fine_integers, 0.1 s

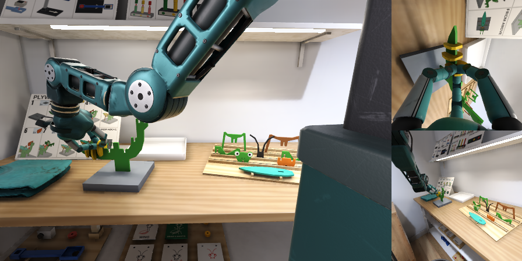R 489 384 886, 66 -23 -72, 47 -62 63, 1, tips 0 -7 151, 6 3 152, -12 7 153. Base. Camera -142 180 1073, 95 -18 -24, -19 -98 0
48890,38376,88617,23291,9719,7608,141,0,-682,15112,577,333,15162,-1173,677,15315,0,0,0

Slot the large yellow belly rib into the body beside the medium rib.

48892,38389,88204,23293,9724,7609,778,0,632,14314,-1348,-824,13713,1268,-689,13715,10,-1,-1
